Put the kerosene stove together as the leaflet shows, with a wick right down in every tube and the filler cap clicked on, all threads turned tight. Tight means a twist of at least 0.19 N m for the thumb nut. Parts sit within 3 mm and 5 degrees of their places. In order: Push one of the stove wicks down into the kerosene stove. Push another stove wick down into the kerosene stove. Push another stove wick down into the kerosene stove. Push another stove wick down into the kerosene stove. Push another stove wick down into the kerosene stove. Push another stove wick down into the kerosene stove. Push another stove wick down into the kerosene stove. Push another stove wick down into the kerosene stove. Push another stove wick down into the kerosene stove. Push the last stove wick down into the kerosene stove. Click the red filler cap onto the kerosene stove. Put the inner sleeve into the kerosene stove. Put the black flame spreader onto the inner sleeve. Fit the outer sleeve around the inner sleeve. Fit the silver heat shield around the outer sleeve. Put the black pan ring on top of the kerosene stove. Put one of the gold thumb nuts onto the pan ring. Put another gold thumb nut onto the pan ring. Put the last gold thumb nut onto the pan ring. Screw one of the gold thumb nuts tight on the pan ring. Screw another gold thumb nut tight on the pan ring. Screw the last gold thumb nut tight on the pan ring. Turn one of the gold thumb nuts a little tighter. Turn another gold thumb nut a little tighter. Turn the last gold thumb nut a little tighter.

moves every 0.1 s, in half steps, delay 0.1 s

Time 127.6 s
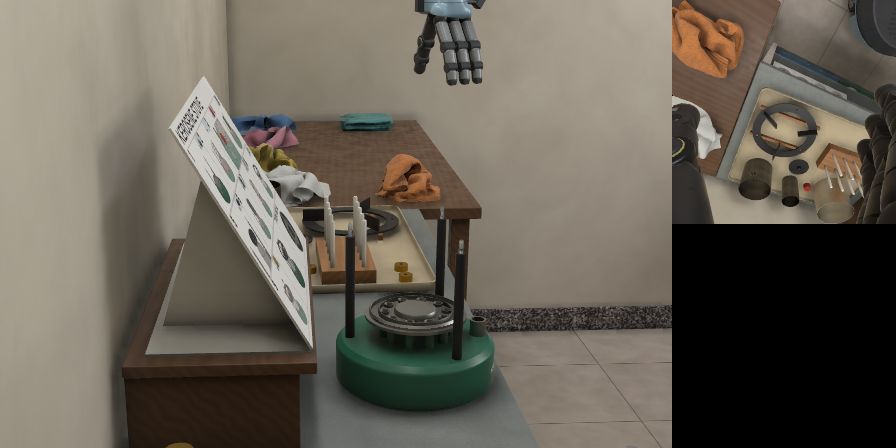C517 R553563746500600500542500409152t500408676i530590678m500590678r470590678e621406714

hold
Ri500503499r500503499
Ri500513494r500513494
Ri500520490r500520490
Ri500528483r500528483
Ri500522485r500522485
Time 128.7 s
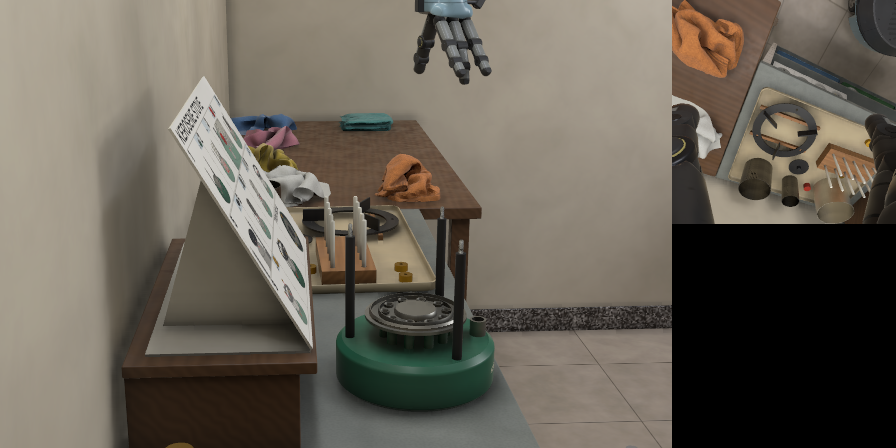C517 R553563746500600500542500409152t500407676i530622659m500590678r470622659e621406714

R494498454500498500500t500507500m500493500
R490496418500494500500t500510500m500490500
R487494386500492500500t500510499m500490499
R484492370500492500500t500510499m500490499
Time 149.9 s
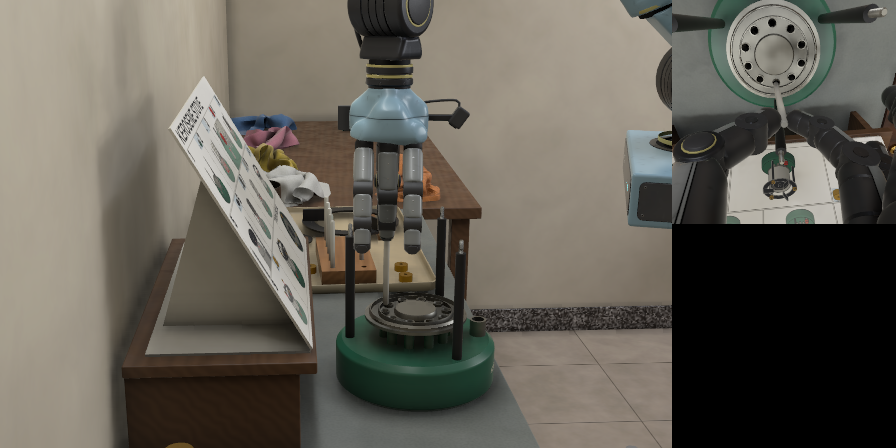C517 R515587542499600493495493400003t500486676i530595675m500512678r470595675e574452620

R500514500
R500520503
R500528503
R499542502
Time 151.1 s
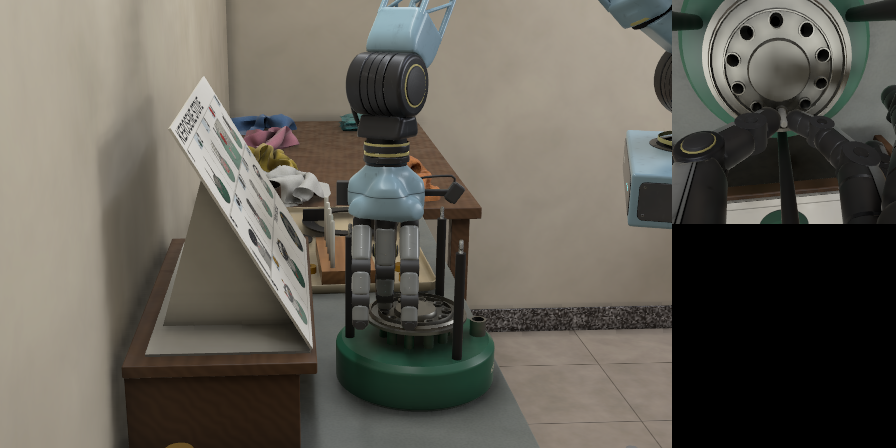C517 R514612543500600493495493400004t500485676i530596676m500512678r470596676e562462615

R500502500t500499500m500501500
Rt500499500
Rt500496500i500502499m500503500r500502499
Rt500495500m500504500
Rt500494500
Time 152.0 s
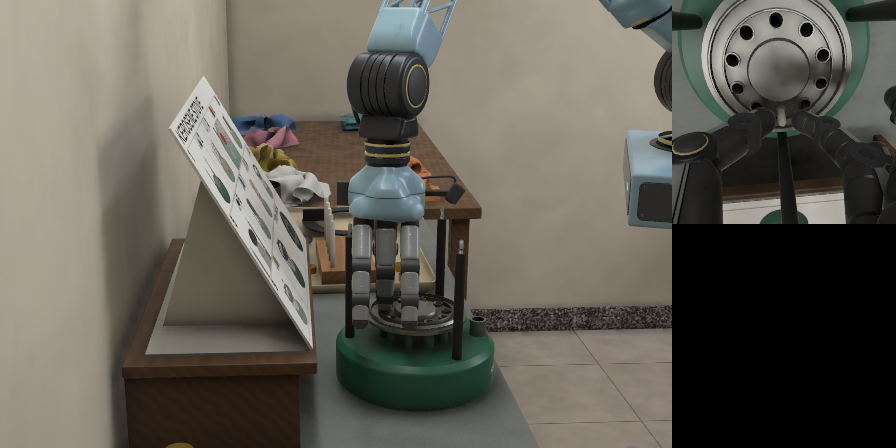C517 R514612543499600493495493400014t500480675i530597675m500517678r470597675e562462615

R498472506
R498442516500496500500t500495501i500508496m500502500r500508496
R493418542498488499500t500499501i500517490r500517490
R485412572498478499500t500501500i500520488r500520488
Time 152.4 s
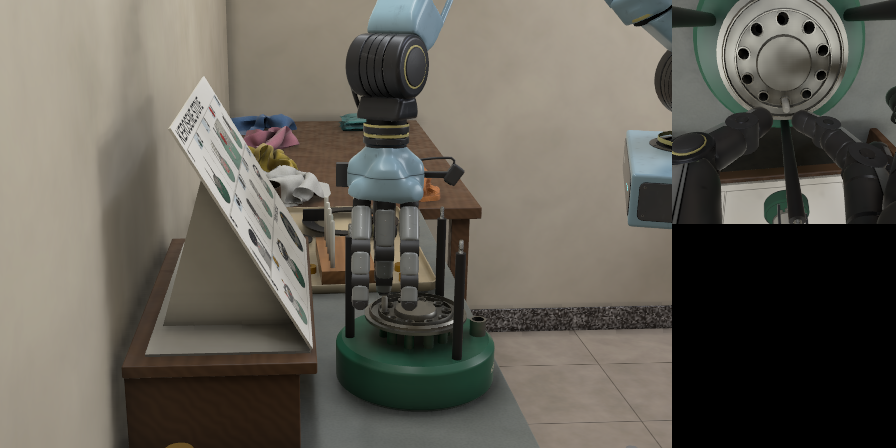C517 R514604545499600493498493400018t500477676i530601673m500518678r470601673e565459617

R479420593500474500500i500517488r500517488e553460566
R480434601501470498500i500510492r500512492e551466559
R481454607501468498500i500507494r500507494
R476476620501466498500r500504497
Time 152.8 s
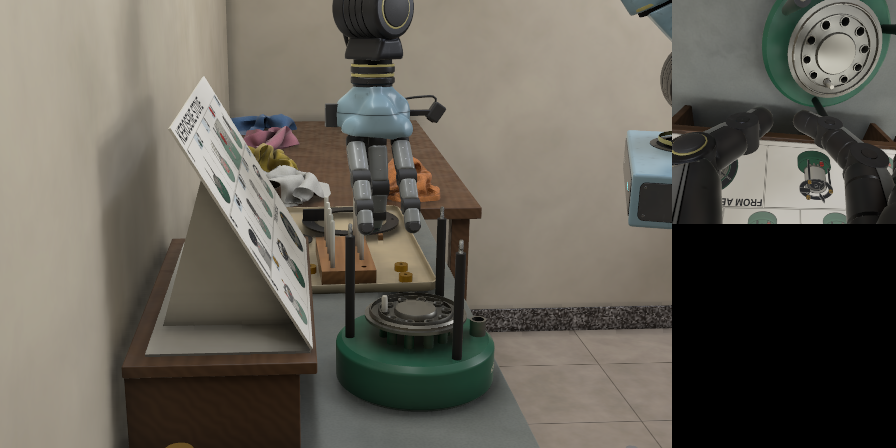C517 R510588564500600493518493402018t500478676i530620660m500519678r470621659e576451631

R475492627500464497500r500502498
R477500626500462497500i500502499
R477506626501464498500
R477512626502466501500
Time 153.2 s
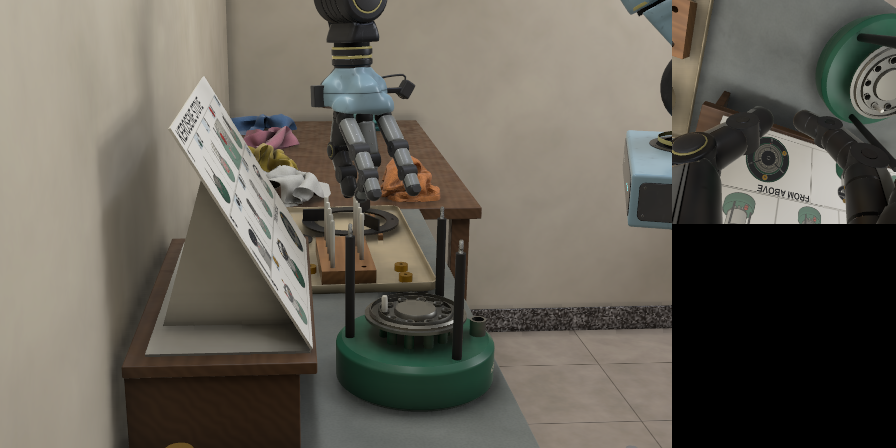C517 R504587591503600493544492411018t500478676i530625656m500519678r470624657e580451648

R477526621500470500500r500501500
R477538619501472498500
R478554611503478500500
R479566603502482501500
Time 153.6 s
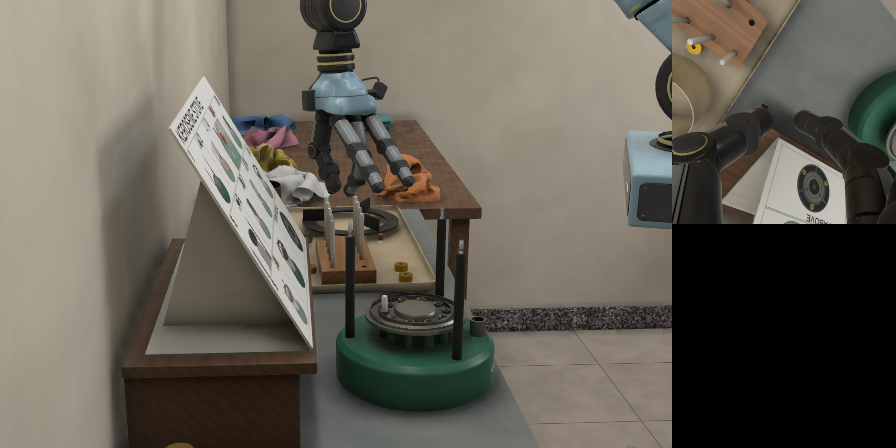C517 R499593617505600494563492423018t500478676i530625657m500519678r470625656e579456663

R487566583502488501500
R490558563502492501500
R493534532502496501500
R497512510
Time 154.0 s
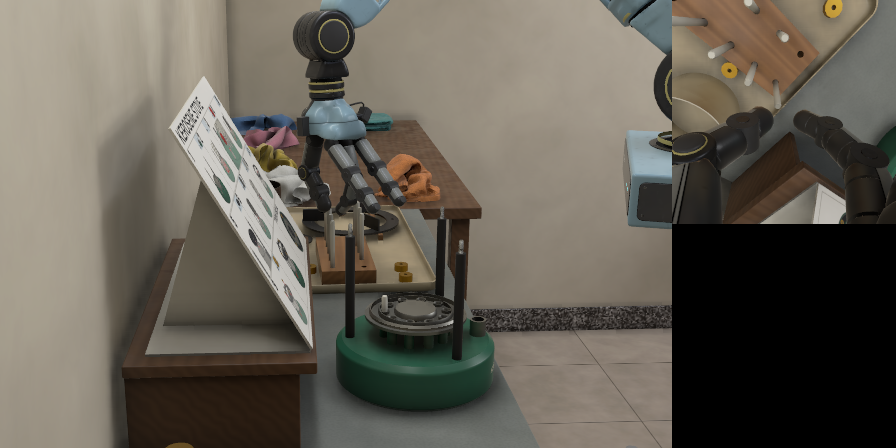C517 R496606634505600494569492428018t500478676i530625657m500519678r470625657e575464674

hold
R501498498
hold
R501512498
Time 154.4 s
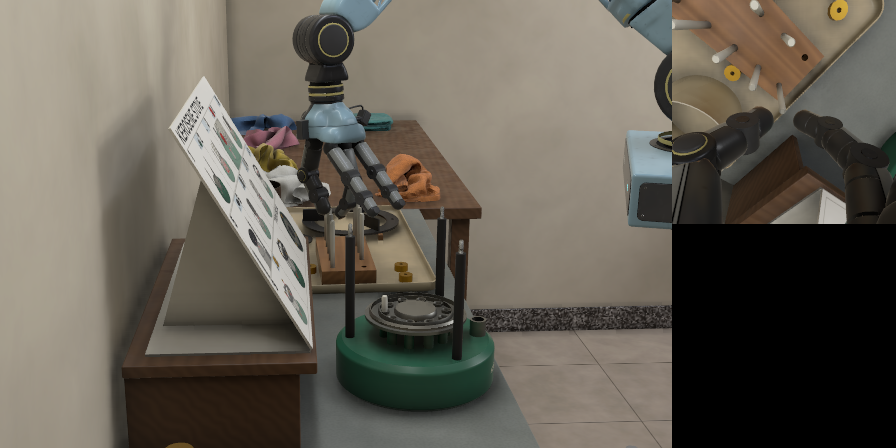C517 R496606634505600495569493428018t500478676i530625657m500519678r470625657e574465674

R502526497t500501500m500498500
R501532498t500502500m500496499
R500528500t500505498i500497502m500492497r500497502
R503518500t500502500i500499500m500497500r500499500
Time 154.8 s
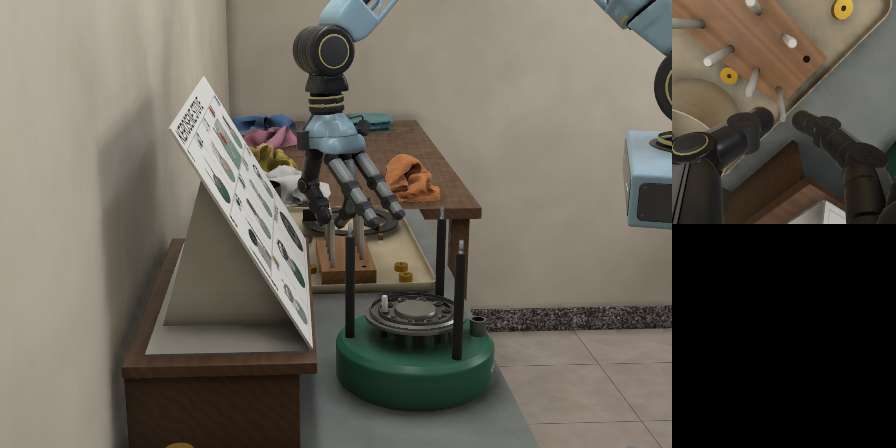C517 R496612634505600495569493428015t500479676i530625657m500517678r470625657e572467674

R501506498t500504500i500501499m500496500r500501499
Rt500503501m500498501
Rt500504500m500496500
Rt500504500m500496500
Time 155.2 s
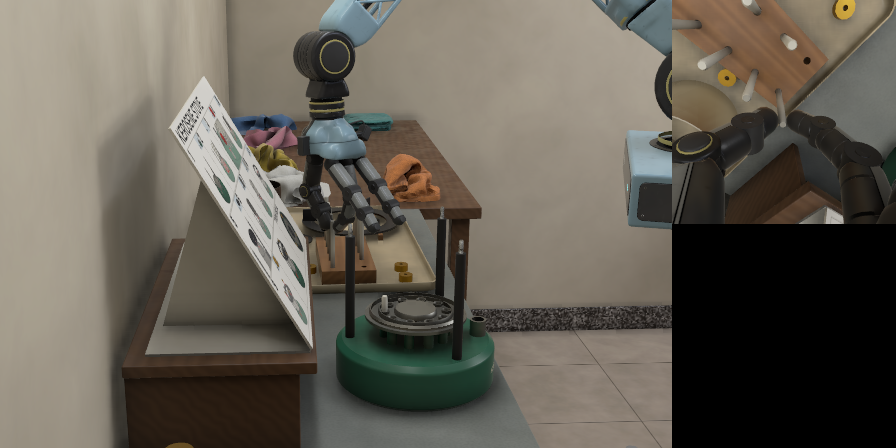C517 R496613633505600495569493428007t500483676i530625656m500512678r470625656e571468674

Rt500501499i500499501m500498499r500499501
Rt500503498i500496503m500494497r500496504
Rt500506497i500493506m500490495r500493506
Rt500507497i500493506m500489495r500493506
R500498500i500492506m500490496r500492506
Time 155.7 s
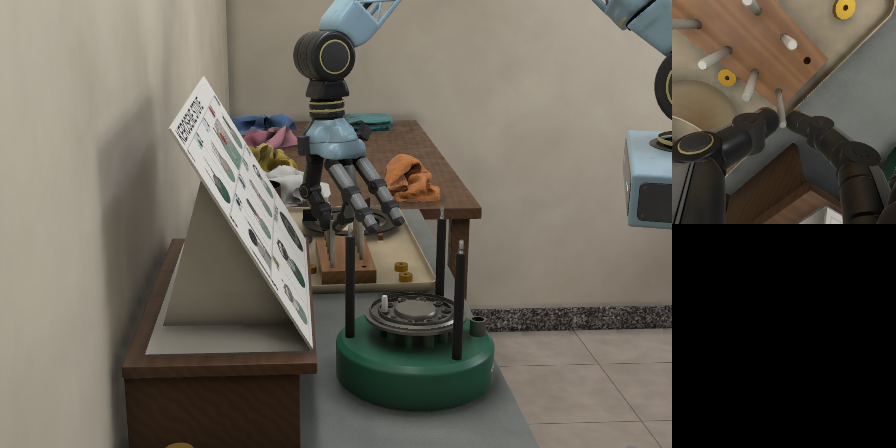C517 R496613633505600495569493428004t500484675i530621660m500511677r470622660e571468674

R500488500i500492506r500492506
R500472500i500492506r500492506
R501442496500502500500i500492505r500492505e530476500
R504416488500506500500i500492505r500492505
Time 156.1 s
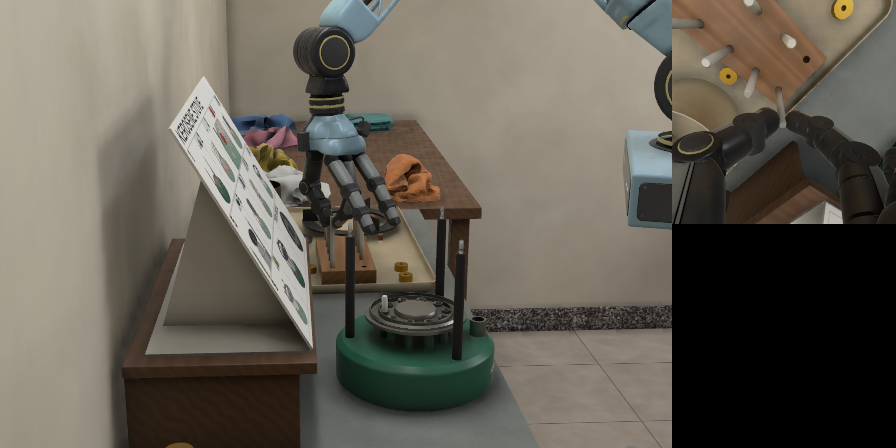C517 R496610633505600495570493428003t500484675i530612667m500510677r470612667e572466674

R509416452500522500500i500492505r500493504
R518432408500540500500i500492505r500492504
R523450379500550497500
R526460371498554499500i500497501r500494503
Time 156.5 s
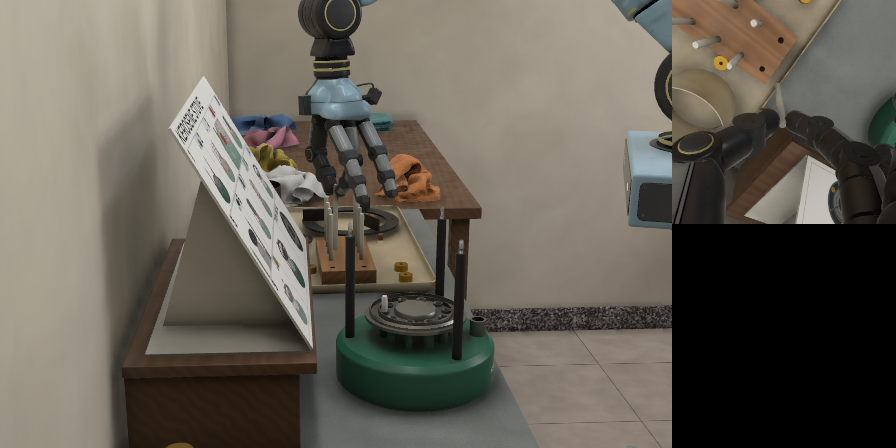C517 R498594623503600494557494418003t500484675i530603673m500510677r470603672e580457666

R526466371500556500500i500499500r500494503
R527466370500556500500
R525466368500554500500i500497501
R526466371498554499500
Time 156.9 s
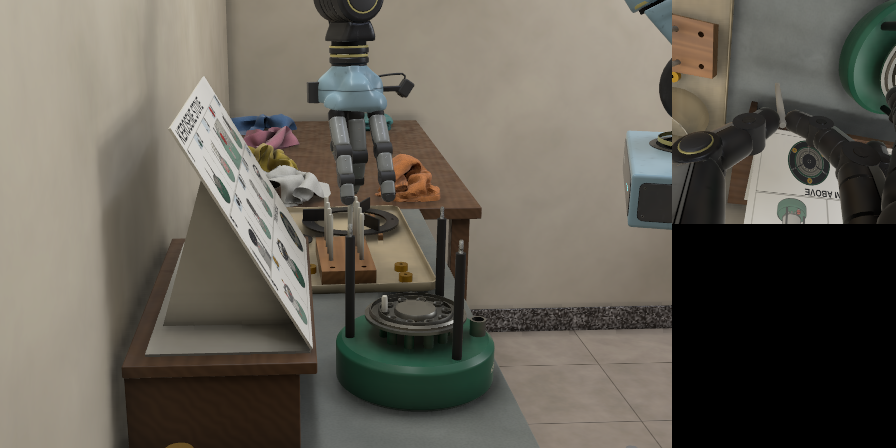C517 R504586595501600494519494402003t500484675i530599675m500510677r470596676e583448647

R526468371498552499500
R526472374500550500500i500498501
R526478374500544500500
R526486374497538500500
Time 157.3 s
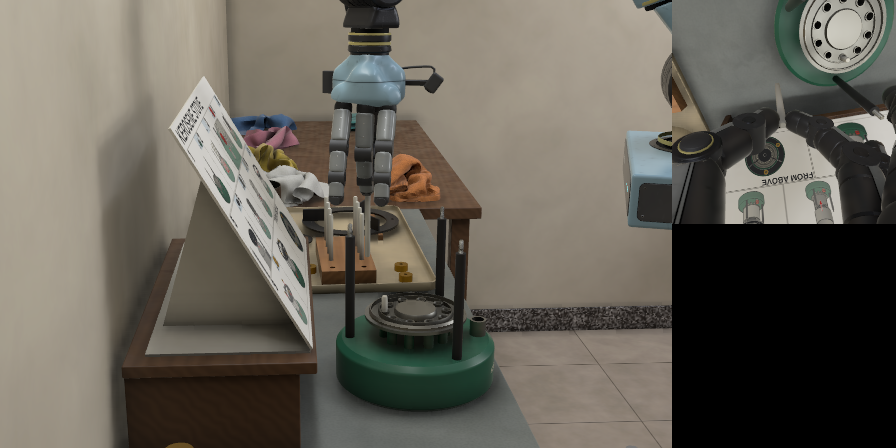C517 R510579568499600494480494402003t500484675i530596676m500510677r470595676e586445630

R523500381499532502500
R522516393500524500500
R515536421500516500500
R508552460499508502500
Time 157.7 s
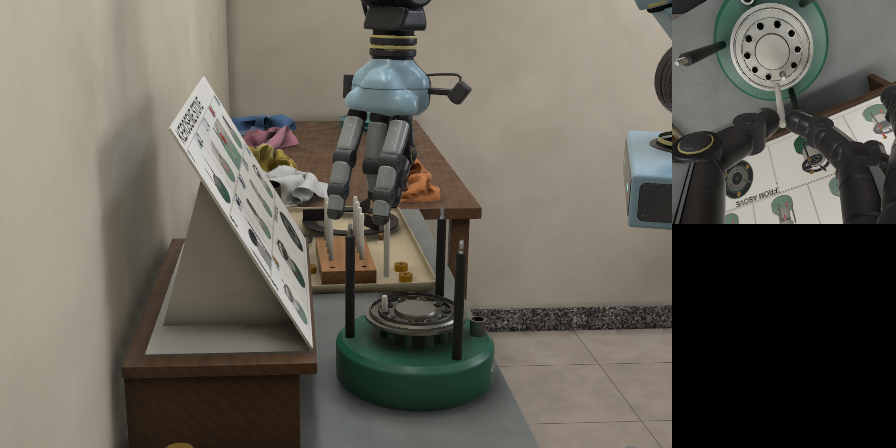C517 R515579542497600494457494410003t500484675i530595676m500510677r470595676e584446615

R504542488
R503518500497500500500
hold
hold
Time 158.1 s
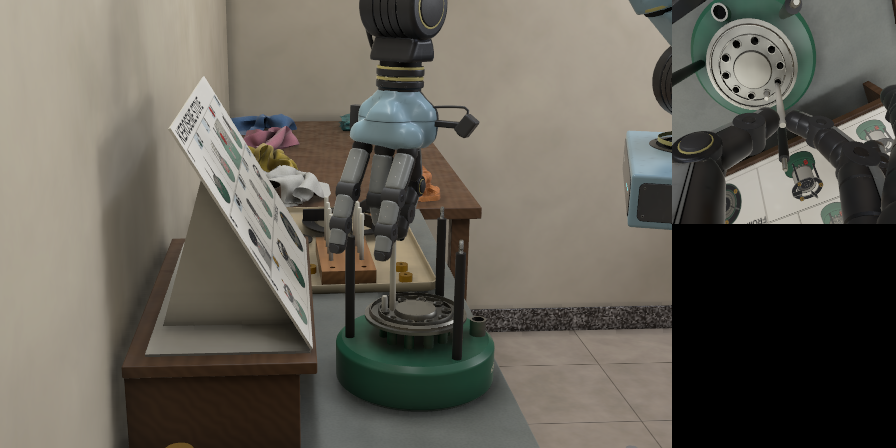C517 R516587537497600494453493412003t500484675i530595676m500510677r470595676e580449611

hold
R500500500
hold
R501502498
R501506498
R500510500
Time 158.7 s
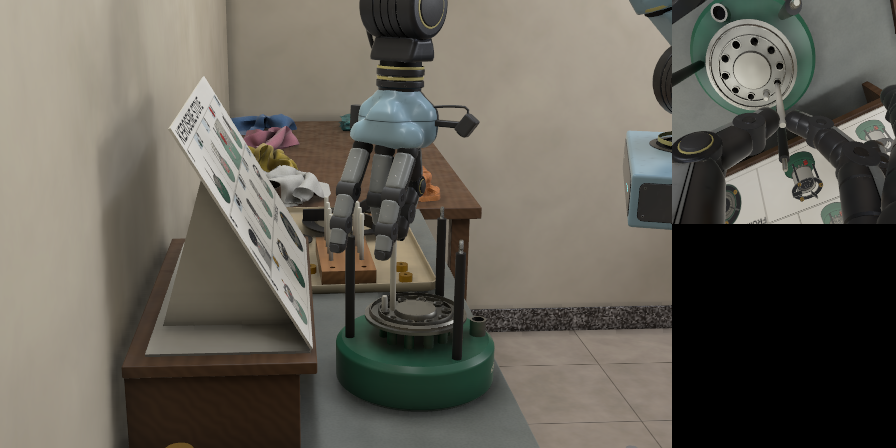C517 R517587537497600494453493412003t500484675i530595676m500510677r470595676e580449611

R500516500
R500524500
R500532500
R500542500
